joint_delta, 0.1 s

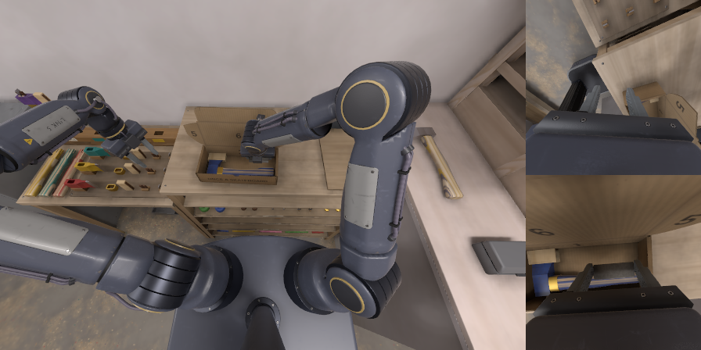R joints -34 46 1 103 -55 37 80, 474 25 88, 37 -1 -93, -3 -100 0, 74. L joints 70 33 62 91 143 -77 -119, 414 399 153, -5 -24 -97, 89 -45 7, 47. Torso joints 576. Base. Head 1 60. Camera 40 4 693, 50 1 -86, 2 -100 0

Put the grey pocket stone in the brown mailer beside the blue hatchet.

R500559477469475462522492 L500500500500500500500500 B500500500
